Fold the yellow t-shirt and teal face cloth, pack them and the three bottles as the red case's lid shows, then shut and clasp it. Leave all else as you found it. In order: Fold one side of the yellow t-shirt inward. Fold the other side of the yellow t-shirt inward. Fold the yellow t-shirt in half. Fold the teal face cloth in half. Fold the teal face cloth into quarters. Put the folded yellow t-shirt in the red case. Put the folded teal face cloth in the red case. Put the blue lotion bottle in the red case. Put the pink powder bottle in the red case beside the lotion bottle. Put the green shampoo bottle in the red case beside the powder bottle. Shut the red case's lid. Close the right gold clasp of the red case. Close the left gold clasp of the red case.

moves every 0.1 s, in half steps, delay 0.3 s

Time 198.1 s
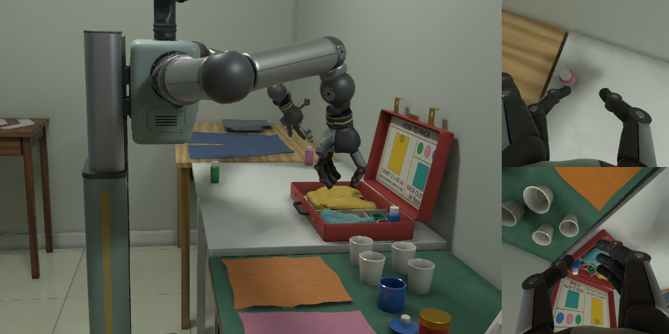C513 R556583572515596524417499556034t500473645i523525647m500525646r477525647e487519510 L558602805554581523539500408043t500531645i523397629m500470647r477400631e448521791

L500500504502498500500
hold
hold
hold
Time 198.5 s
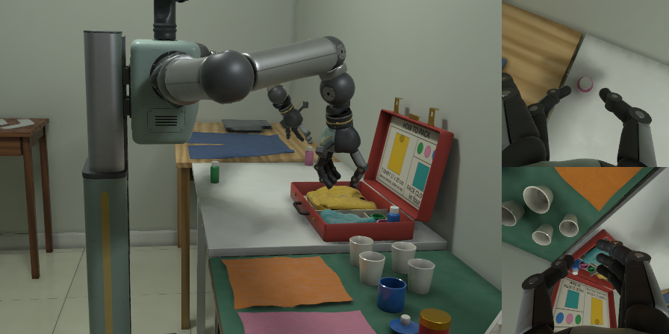C513 R556583572515596524417499556034t500473645i523525647m500525646r477525647e487519510 L559605813553581524542499409043t500531645i523397629m500470647r477400631e449522791

L498498500
hold
L498498498
hold
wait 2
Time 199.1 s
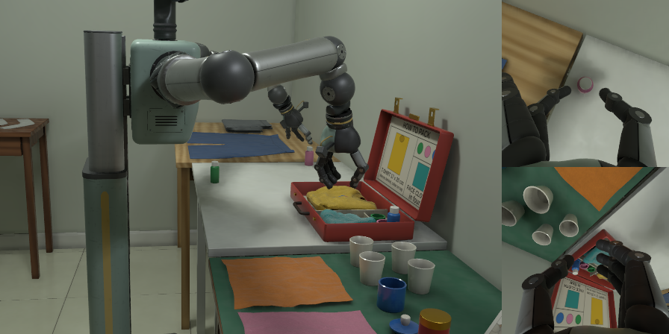C513 R556583572515596524417499556034t500473645i523525647m500525646r477525647e487519510 L559605812553581525543500410043t500531645i523397629m500470647r477400631e449522791

L502504500
L504510502
L508518504
L510522505
L510524505
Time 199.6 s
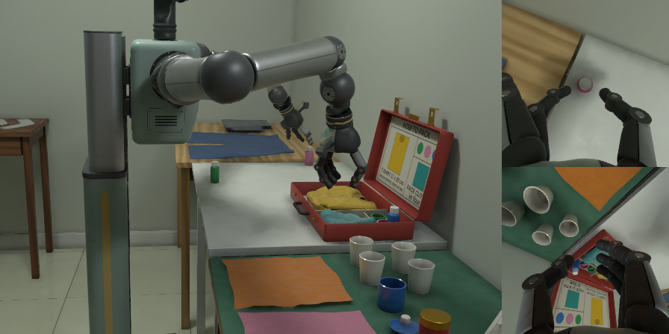C513 R555583572515596524417499556034t500473645i523525647m500525646r477525647e487519510 L559605812553581525543500410043t500531645i523397629m500470647r477400631e449522791

L512522505
L508518504e524498494
L506512502e516500495
Le512500497
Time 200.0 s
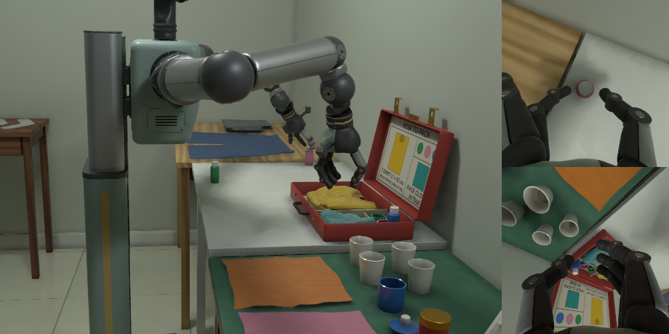C513 R556583572515596524417499556034t500473645i523525647m500525646r477525647e487519510 L562611814553581525543500410043t500531645i523397629m500470647r477400631e453523790

hold
hold
hold
Lt500498500m500502500r500497498
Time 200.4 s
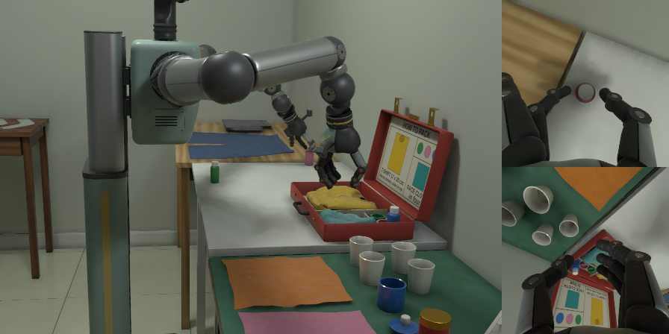C513 R556583572515596524417499556034t500473645i523525647m500525646r477525647e487519510 L563613814553581525543500410043t500531645i523397629m500470647r477400631e456523790

Lt500495500m500506500
hold
Lt500495500m500506500
Lt500495500m500506500
Lt500495500m500506500
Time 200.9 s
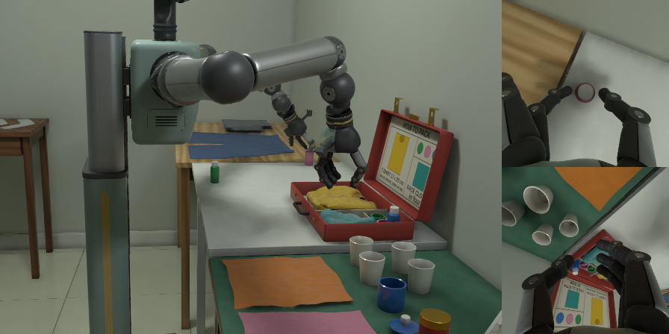C513 R556583572515596524417499556034t500473645i523525647m500525646r477525647e487519510 L563613814553581525543500410036t500528645i523397629m500474647r477398630e456523790

Lt500495500m500506500
Lt500495500m500506500
Lt500495500m500506500
Lt500495500m500503500
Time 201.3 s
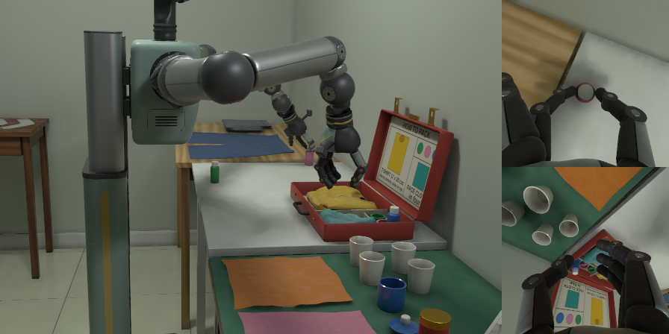C513 R556583572515596524417499556034t500473645i523525647m500525646r477525647e487519510 L563613814553581525543500410025t500523645i523397629m500480647r477397629e456523790

Lt500497499m500506498r500501501
Lt500493497i500503503m500513494r500505504
Lt500489495i500506505m500520490r500506505
Lt500488495i500508506m500520491r500506505
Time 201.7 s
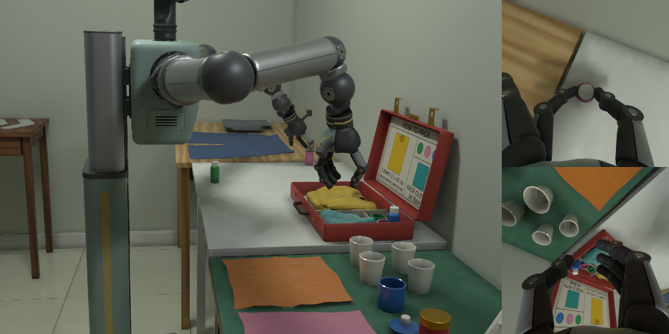C513 R556583572515596524417499556034t500473645i523525647m500525646r477525647e487519510 L563613814553581525543500410020t500520645i523397629m500482648r477397629e456523790

L498498500t500487495i500507505r500506505
Li500506505r500506505
Li500507504r500507505
Li500507504r500507504
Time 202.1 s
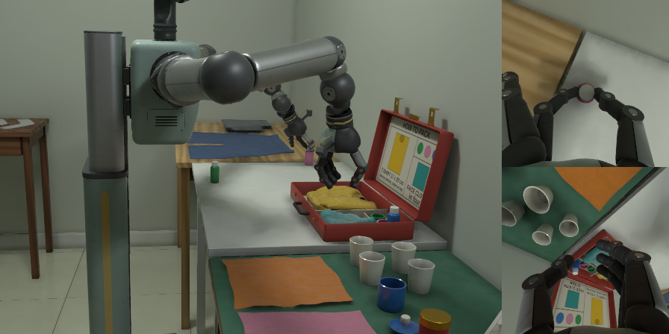C513 R556583572515596524417499556034t500473645i523525647m500525646r477525647e487519510 L563613814553581525543500410017t500520644i523404635m500485646r477403634e456523790

Li500504503r500505503
Lr500506503
Li500497498r500507504
hold
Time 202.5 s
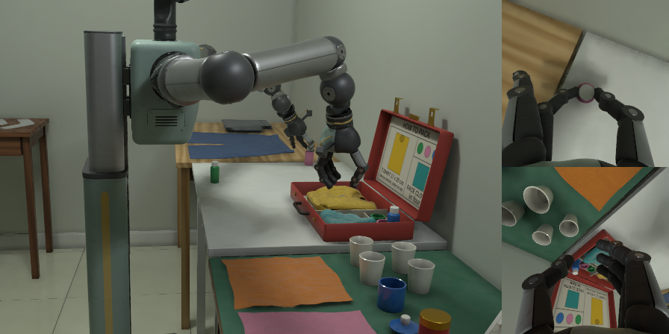C513 R556583572515596524417499556034t500473645i523525647m500525646r477525647e487519510 L563613814553581525543500410017t500520644i523414642m500485646r477411640e456523790

Lm500518493r500506503
hold
Li500502501
Lr500502501
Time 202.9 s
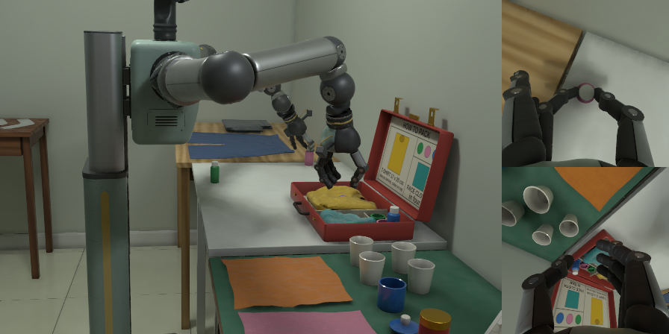C513 R556583572515596524417499556034t500473645i523525647m500525646r477525647e487519510 L563613814553581525543500410017t500520644i523412641m500485646r477418643e456523790

hold
Li500502501m500519492
hold
L498496498i500503501
L498482498
L496466496i500503501
L491450485500502500500i500504502
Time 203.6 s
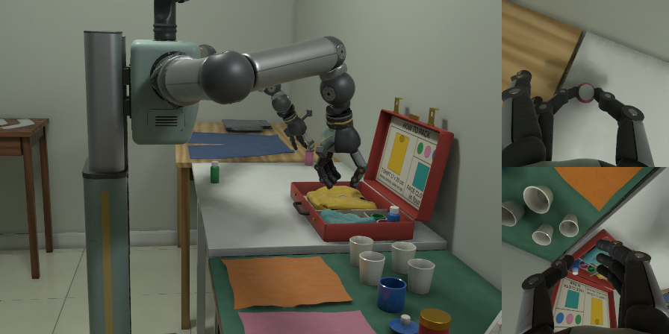C513 R556583572515596524417499556034t500473645i523525647m500525646r477525647e487519510 L563613814553581525543500410017t500520644i523415642m500485646r477422645e456523790

L484442473500504500500i500505502
L479442453500508500500
L478450435500510500500
L483464421500510500500
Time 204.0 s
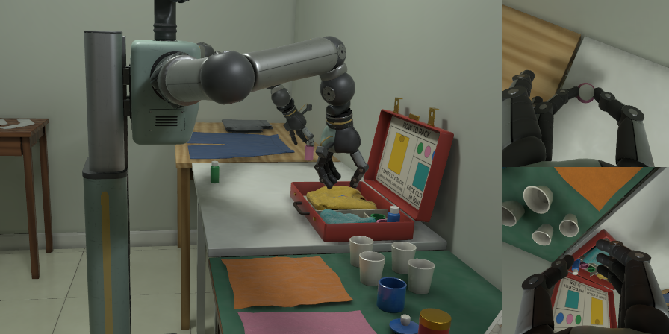C513 R556583572515596524417499556034t500473645i523525647m500525646r477525647e487519510 L562605812553581525542500409017t500520644i523419644m500485646r477422645e453521790

L491476415500512500500
L499484414500512500500
L503490412498512500500
L504492410498512500500e524484494
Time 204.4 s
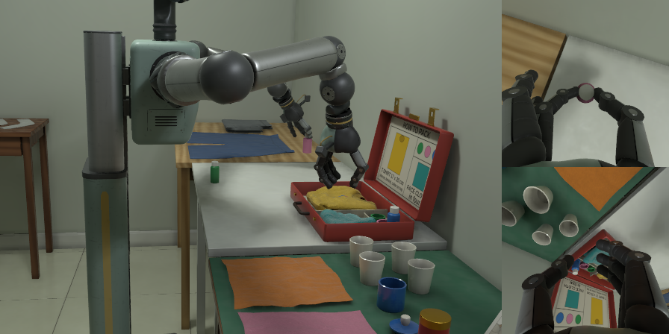C513 R555583572515596524417499556034t500473645i523525647m500525646r477525647e487519510 L558596797555581521535500406017t500520644i523423645m500485646r477422645e446519791

L506492408500512500500
L508492410500512500500
L507496412500512502500
L509496412500512500500
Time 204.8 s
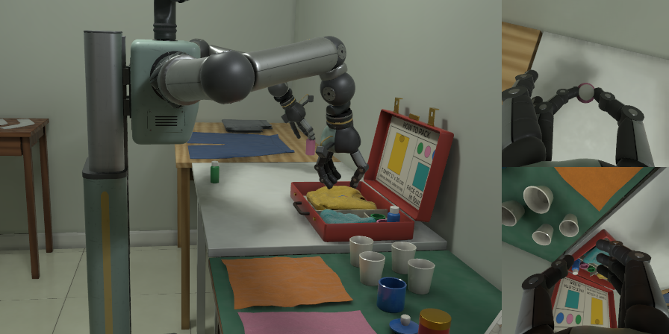C513 R556583572515596524417499556034t500473645i523525647m500525646r477525647e487519510 L560594778557581516527500404017t500520644i523423645m500485646r477422645e449518791

L510496410500510500500e549482481
L510494408498510500500e552476477
L511494413498512500500
L512496411500512500500
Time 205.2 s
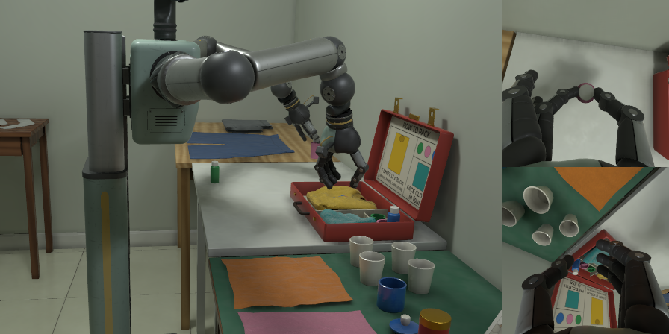C513 R556583572515596524417499556034t500473645i523525647m500525646r477525647e487519510 L563593756558581511518500402017t500520644i523423645m500485646r477422645e460514787

L513496413500512500500
L513494413500512500500
L513496413500512500500
L513496413500512500500
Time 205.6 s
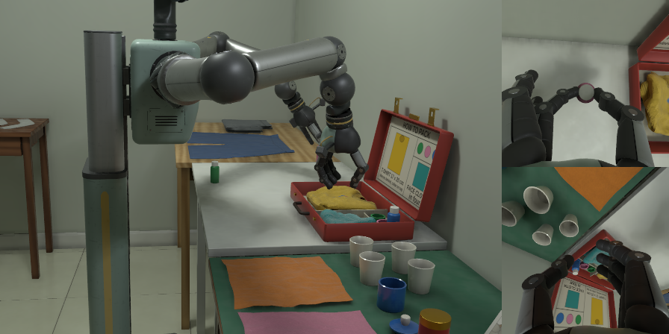C513 R556583572515596524417499556034t500473645i523525647m500525646r477525647e487519510 L565593739558581506510500401017t500520644i523423645m500485646r477422645e469511783

L515496415500512500500e555486455
L515496413498514498500e555484449
L515496415498512498500e551490451
L515496415500512500500e551496449
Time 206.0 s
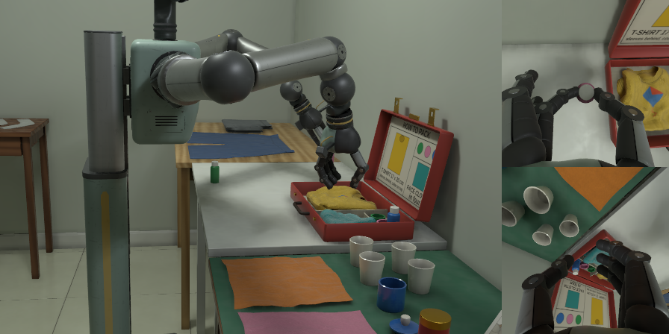C513 R556583572515596524417499556034t500473645i523525647m500525646r477525647e487519510 L570592717559581500500500400017t500520644i523423645m500485646r477422645e484507773

L515496415500512500500
L515496415500514500500
L515496415500512500500
L515498415500512500500
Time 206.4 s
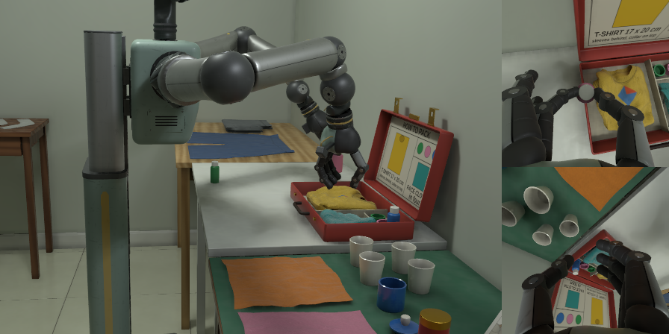C513 R556583572515596524417499556034t500473645i523525647m500525646r477525647e487519510 L574592698559581495491500400017t500520644i523423645m500485646r477422645e495506762

L515498415498512498500
L517500415498512498500
L517500415500512500500
L517502415500512500500e532502430
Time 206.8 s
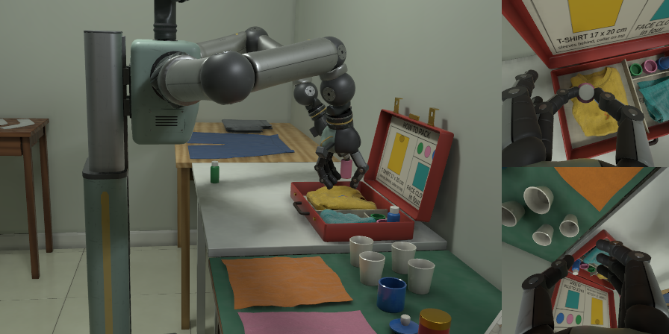C513 R556583572515596524417499556034t500473645i523525647m500525646r477525647e487519510 L578592681558581490483500402017t500520644i523423645m500485646r477422645e503506752

L519502415500512500500
L519502415500512500500
L519504417498512498500
L521506417498512498500
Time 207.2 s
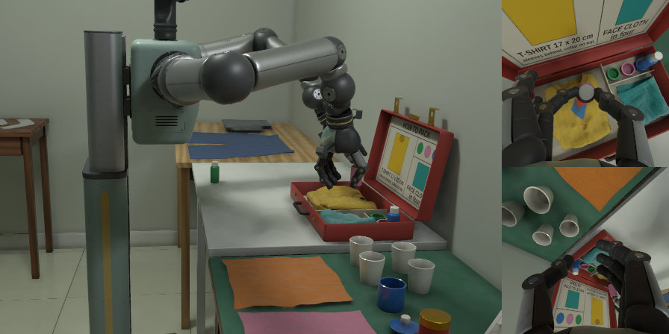C513 R556583572515596524417499556034t500473645i523525647m500525646r477525647e487519510 L583593660556581484473500404017t500520644i523423645m500485646r477422645e512507735

L523508417500512500500
L525510419500512500500
L527516422500512498500
L526526433500510498500
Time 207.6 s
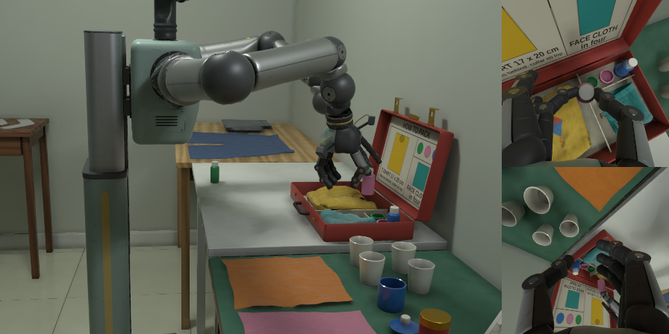C513 R556583572515596524417499556034t500473645i523525647m500525646r477525647e487519510 L589594641555581479464500407017t500520644i523423645m500485646r477422645e517510719

L521530447498506498500
L512532467498504500500
L505528482
L500516494
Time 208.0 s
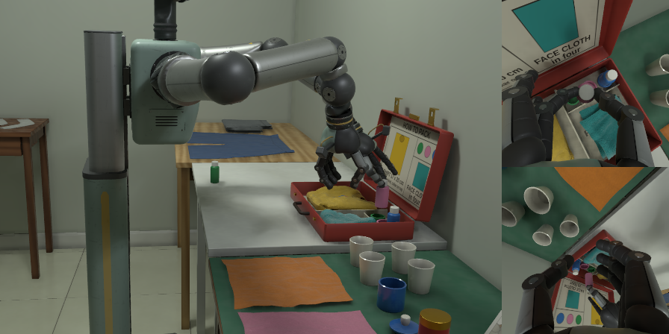C513 R556583571515596524417499556034t500473645i523525647m500525646r477525647e487519510 L594599628553581476458500409017t500520644i523423645m500485646r477422645e518514708

L498504500
hold
hold
hold
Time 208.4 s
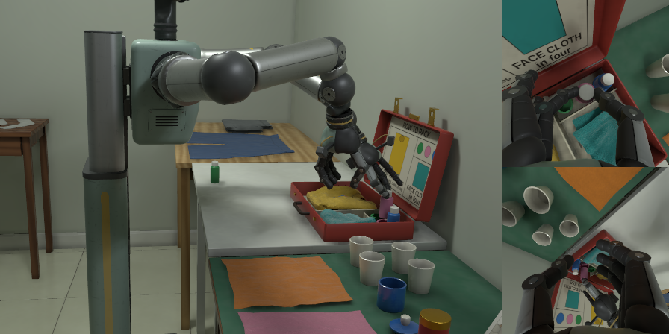C513 R556583572515596524417499556034t500473645i523525647m500525646r477525647e487519510 L596604623553581474457500410017t500520644i523423645m500485646r477422645e519519701

hold
hold
L498498504
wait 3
L496502502m500518493
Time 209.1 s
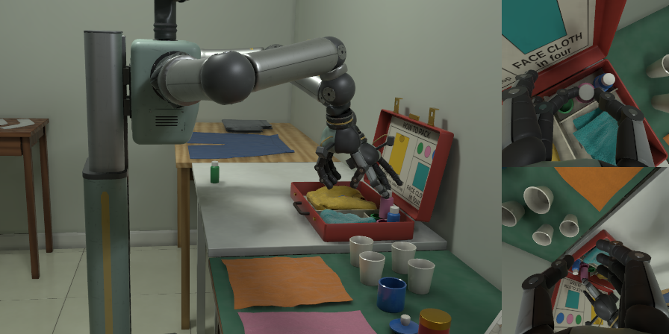C513 R556583572515596524417499556034t500473645i523525647m500525646r477525647e487519510 L596604624553581474457500410017t500520644i523423645m500485646r477422645e519519702

L496506502
L498508502
L500508502
L498504502
hold
